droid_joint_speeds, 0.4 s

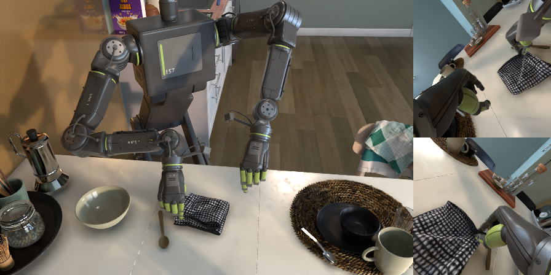R joints 43 40 -62 109 13 -90 82, 511 -208 44, 10 -4 -99, 90 -43 11, 0, tips 15 35 125, 17 52 126, 6 44 63, -10 41 57, -22 41 52. L joints 114 7 -147 87 -120 3 -109, 559 -5 114, 7 -7 -100, -68 72 -10, 16, tips 15 -25 125, 15 -68 126, 6 -44 74, -10 -40 66, -21 -39 59. Torso joints 382. Camera 1182 -426 814, -74 35 -58, 45 89 -4

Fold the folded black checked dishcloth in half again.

[-0.12, 0.00, -0.23, 0.13, -0.73, -0.04, 0.26, 1.00, 0.000, 0.000, 0.000, 0.000, 0.000, 0.000, 0.000, 0.000, 0.000, 0.000, 0.002, -0.002, -0.001, 0.003, -0.003, -0.44, -0.35, 0.41, -0.76, 1.27, 0.68, -1.08, 0.84, 0.000, 0.000, 0.000, 0.000, 0.000, 0.000, 0.000, 0.000, 0.000, 0.000, 0.000, 0.000, 0.000, 0.000, 0.000, 0.000]
